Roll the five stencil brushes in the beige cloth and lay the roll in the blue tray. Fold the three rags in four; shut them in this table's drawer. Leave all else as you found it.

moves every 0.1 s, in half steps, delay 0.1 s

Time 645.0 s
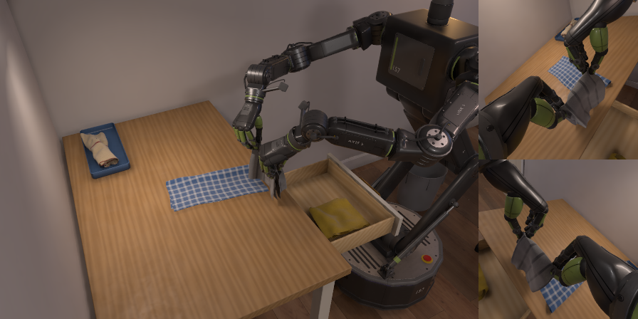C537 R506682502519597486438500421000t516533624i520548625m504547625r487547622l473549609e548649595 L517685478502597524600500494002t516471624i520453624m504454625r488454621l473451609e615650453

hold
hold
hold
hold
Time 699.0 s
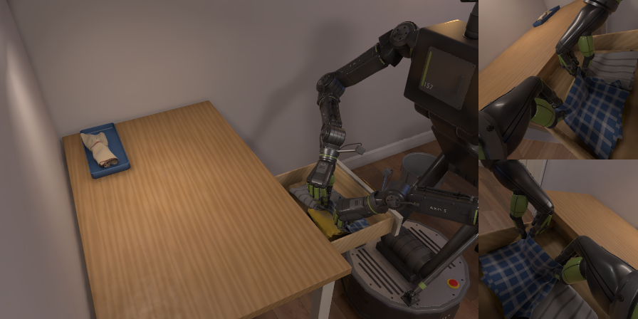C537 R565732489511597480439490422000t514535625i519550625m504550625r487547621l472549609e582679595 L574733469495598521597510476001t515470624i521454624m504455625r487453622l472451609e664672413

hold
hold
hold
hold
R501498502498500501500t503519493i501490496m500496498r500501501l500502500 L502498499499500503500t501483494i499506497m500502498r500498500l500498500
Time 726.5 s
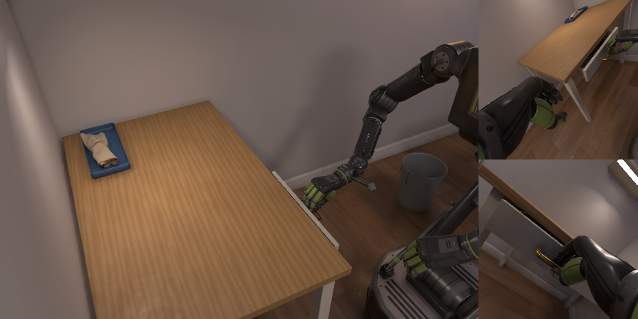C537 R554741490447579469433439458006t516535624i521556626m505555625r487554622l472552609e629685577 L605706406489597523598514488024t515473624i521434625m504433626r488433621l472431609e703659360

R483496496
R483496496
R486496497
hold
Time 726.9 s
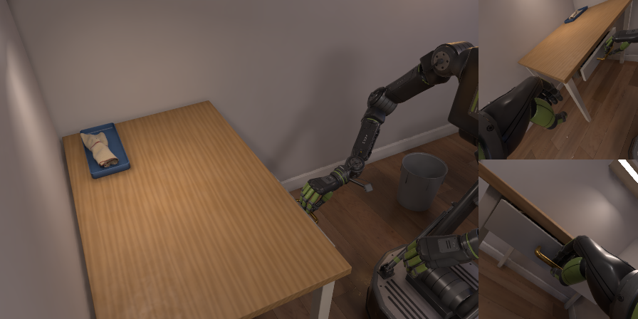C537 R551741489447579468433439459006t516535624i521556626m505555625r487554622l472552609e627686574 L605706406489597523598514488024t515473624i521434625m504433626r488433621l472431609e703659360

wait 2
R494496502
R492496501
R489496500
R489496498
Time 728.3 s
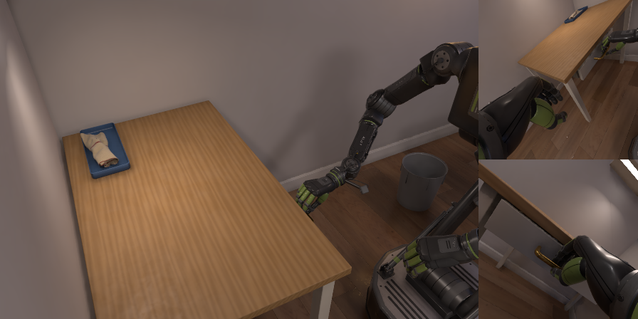C537 R547741487447579468433439458006t516535624i521556626m505555625r487554622l472552609e625687572 L604706406489597523598514488024t515473624i521434625m504433626r488433621l472431609e703659360

R489496498
R489496498
R489496500
R489496500
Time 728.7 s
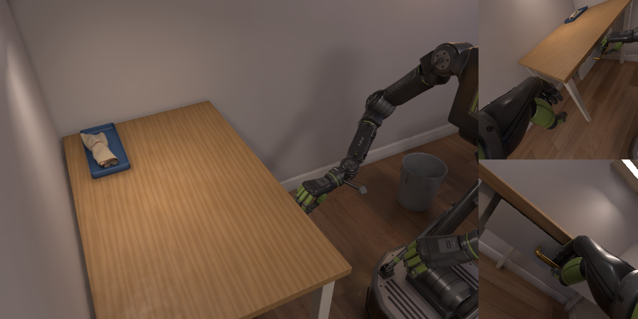C537 R546741487447579468433439458006t516535624i521556626m505555625r487554622l472552609e625687571 L604706406489597523598514488024t515473624i521434625m504433626r488433621l472431609e703659360

R489496500
R489496498
R489496500
R487496499t503532485r501496498
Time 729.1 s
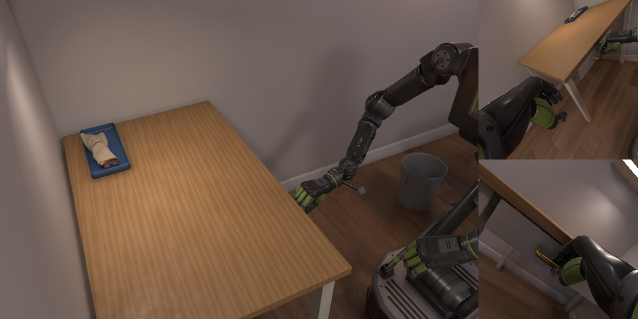C537 R545741486448579468433439458006t516534624i521555625m505555625r487553621l472552609e624687571 L605706406489597523598514488024t515473624i521434625m504433626r488433621l472431609e703659360

R484496498
R501498502500500500500
Rm500494497r500498499
hold
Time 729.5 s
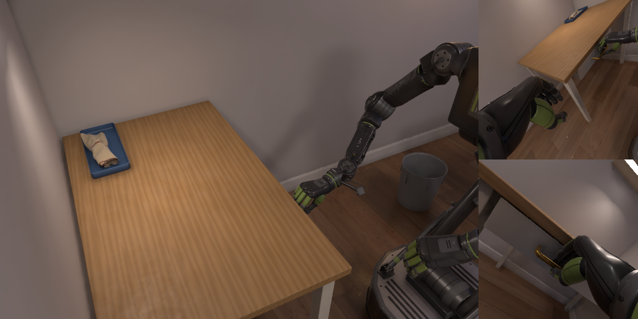C537 R545742486448579469433439458004t516535624i521554625m505554624r488553621l472552609e624688570 L604706406489597523598514488024t515473624i521434625m504433626r488433621l472431609e703659360

R501492502
hold
hold
R501490502498502501500t501523491i499488495m500495498
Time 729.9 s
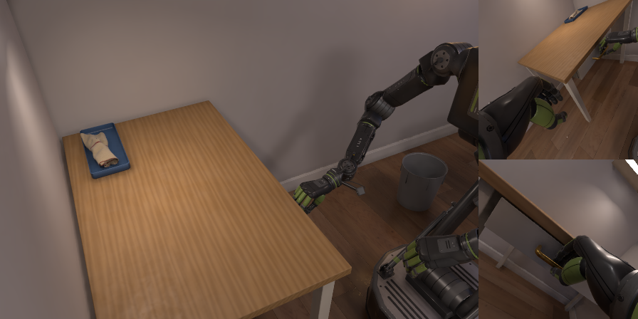C537 R545742486448579469433439458003t517535624i521554625m505554624r487553621l472552609e624688570 L604706406489597523598514488024t515473624i521434625m504433626r488433621l472431609e703659360

R501490504t500508497i500496498m500498499r500499500
Rt500499500i500501500m500501500r500501500l500501500
Rt500498500i500503500m500503500r500503500l500504500
Rt500497499i500505500m500506500r500506500l500506500
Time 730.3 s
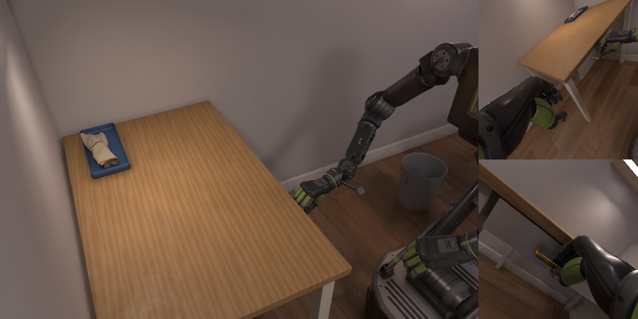C537 R545741486447579468433439459009t517530625i521555625m504555624r487554621l472553609e624688571 L604706406489597523598514488024t515473624i521434625m504433626r488433621l472431609e703659360

Rt499496499i500509500m500509500r500511500l500511500
Rt498497499m500508500l500508500
Rl500507500
Rt499501501m500503501l500505500
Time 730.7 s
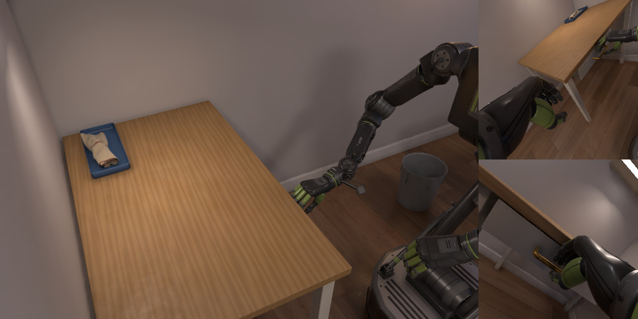C537 R545741487447579468432439459022t515527623i521564625m504564624r487565621l473564609e624687571 L604706406489597523598514488024t515473624i521434625m504433626r488433621l472431609e703659360

hold
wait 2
R503498501t500501500
R505496502
R506492504
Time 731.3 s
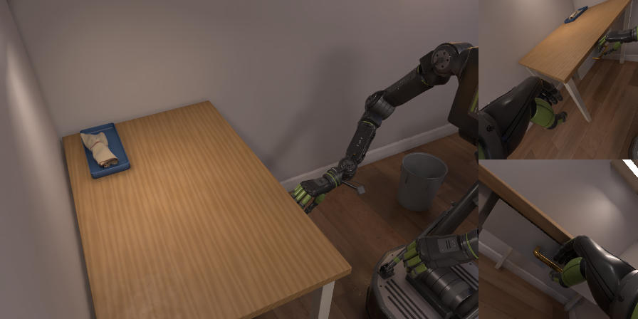C537 R545741487447579468432439459021t515528625i521564625m504565625r487565621l473567609e624687571 L604706406489597523598514488024t515473624i521434625m504433626r488433621l472431609e703659360

R508490505
R511486506
R514480509
R517476511
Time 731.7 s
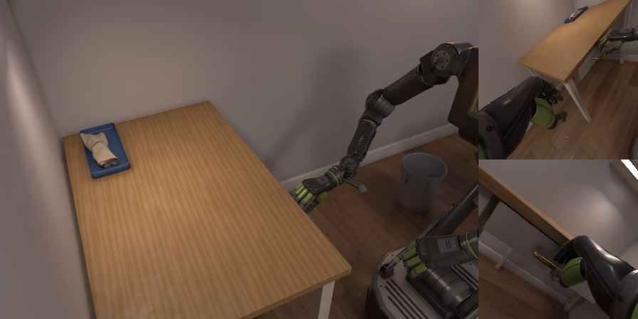C537 R547739488447579468432439459021t515529625i521564625m504565625r487565621l473567609e625686574 L604706406489597523598514488024t515473624i521434625m504433626r488433621l472431609e703659360

R520472512
R522470513
R525468514
R525470514
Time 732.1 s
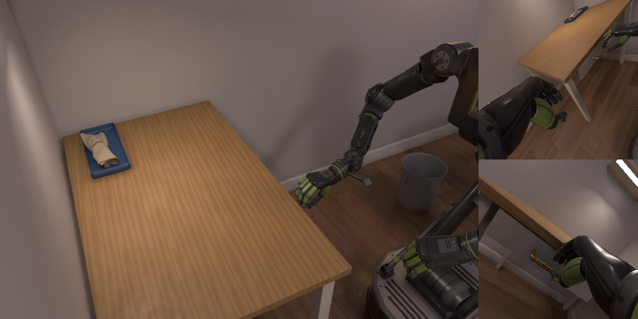C537 R551733490447579469432439459021t515529625i521564625m504565625r487565621l473567609e626682579 L604706406489597523598514488024t515473624i521434625m504433626r488433621l472431609e703659360

R516480509
hold
hold
hold
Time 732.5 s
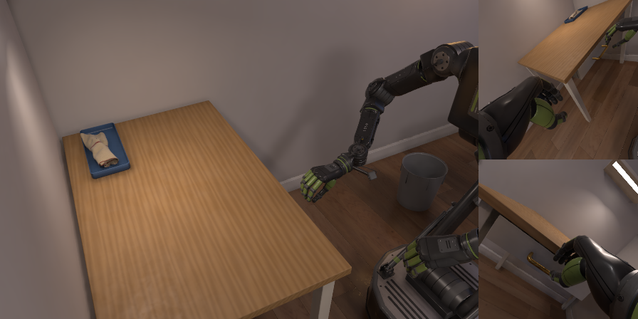C537 R553730492447579469432439459021t515529625i521564625m504565625r487565621l473567609e626680582 L604706406489597523598514488024t515473624i521434625m504433626r488433621l472431609e703659360

R506492504t500488500i500512500m500512500r500511500l500512500 L505496502t500512500i500487500m500488499r500488500l500488500
R511486506502500499500t500476500i500524500m500522500r500522501l499523500 L508496503t500523500i500477500m500482500r500483501l499480500
R515482511501500497500t500477500i500523500m500519500r500521501l499520500 L510496503499498503500l500482500
R518478512502498495500m500514500r500514500l501511499 L512494504m500487500r500486500l501490499
R518476514502498495500r500506499l501504499 L516494507499496503500i500496500
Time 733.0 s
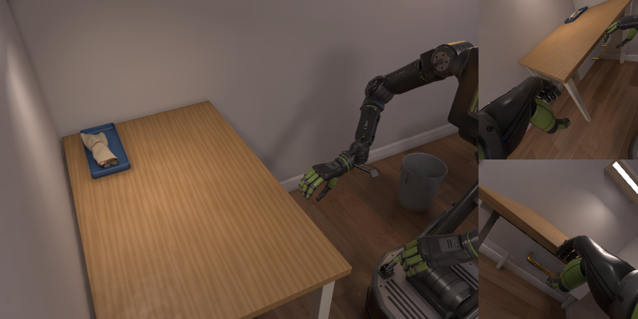C537 R555728493448580469432440459059t515510625i521584625m504583626r487583622l471588610e626678584 L605706406488597522598515488059t515491624i521415625m504418626r488418622l471413610e704659360

R520474514502498495500 L516494507l501498499
R520474514502498495500e487462522 L516494507499498503500
R520474514503498492500e487460522 L515494505499496503500
R518474514503498492500e491464521 L516492507497496503500
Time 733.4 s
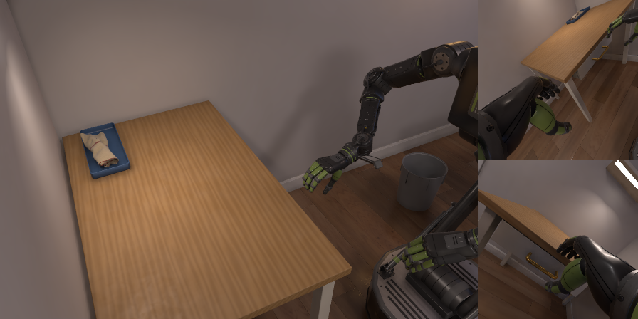C537 R560723496453583470430444456070t515504625i521589625m504589626r487589621l473590609e624669590 L609705408486597521598516490070t515496624i521411625m504411625r488410622l473412609e708658359

R518476514502498493500e493466520 L516492507497498503500
R519476516502498493500 L517494506499498503500
R521476515503498492500 L517494506499496503500
R521474515505498490500 L515494505499496503500
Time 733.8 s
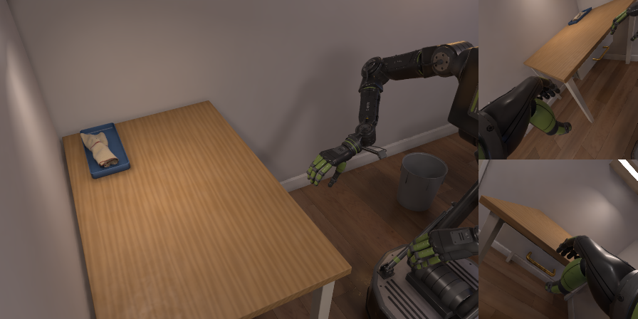C537 R564718499457585471428448455070t515504625i521589625m504589626r487589621l473590609e623663593 L611703409484597520598518492070t515496624i521411625m504411625r488410622l473412609e710658359

R521474515505498490500 L513494506499498503500
R519476516503498490500 L512494504499498503500
R518480514503498490500 L510496505
R513482512503498492500 L508498503
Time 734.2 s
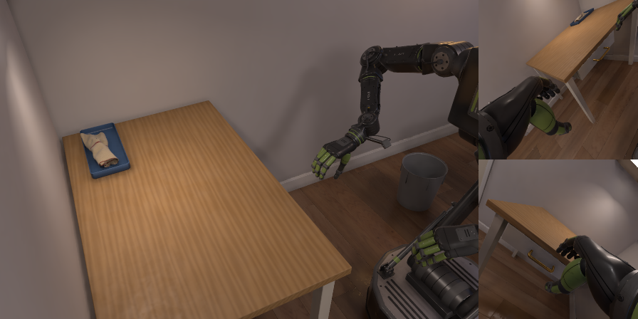C537 R568714503464589473425455452070t515504625i521589625m504589626r487589621l473590609e621654597 L614702410481596519598520494070t515496624i521411625m504411625r488410622l473412609e713657359

R510486509502498495500 L507498502
L504498500499498503500
hold
R502498499 L501498502500500500500
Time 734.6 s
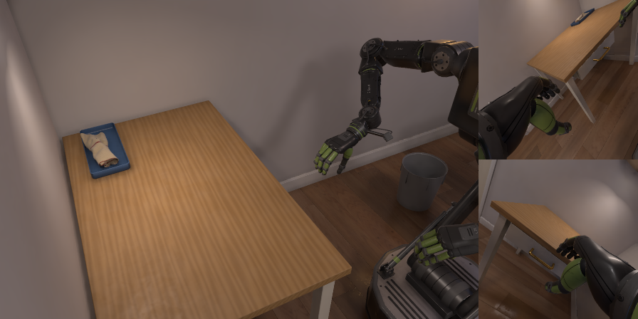C537 R570711505468591474423459451070t515504625i521589625m504589626r487589621l473590609e621648599 L615702410480596518598521495070t515496624i521411625m504411625r488410622l473412609e714657360

L500498500
hold
hold
hold
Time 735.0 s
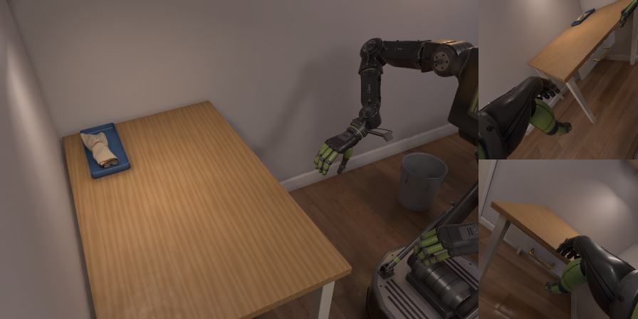C537 R570711505468591474423459451070t515504625i521589625m504589626r487589621l473590609e621648599 L615702410480596518598521495070t515496624i521411625m504411625r488410622l473412609e714657360

hold
hold
hold
hold
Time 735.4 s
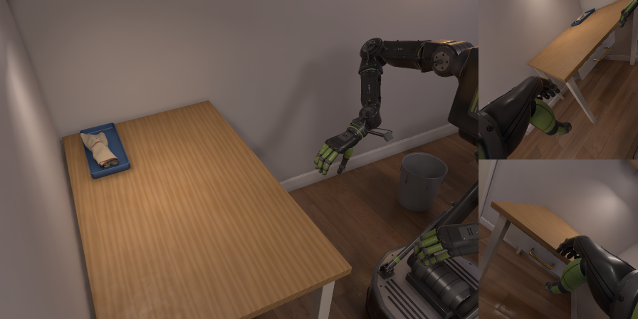C537 R570711505468591474424459451070t515504625i521589625m504589626r487589621l473590609e621648599 L615702410480596518598521495070t515496624i521411625m504411625r488410622l473412609e714657360

hold
hold
hold
hold
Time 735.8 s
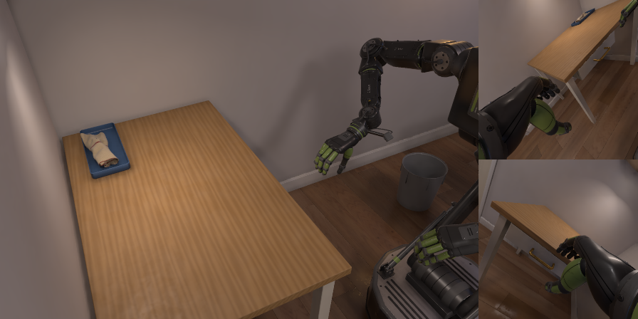C537 R570711505468591474424459451070t515504625i521589625m504589626r487589621l473590609e621648599 L615702410480596518598521495070t515496624i521411625m504411625r488410622l473412609e714657360

done
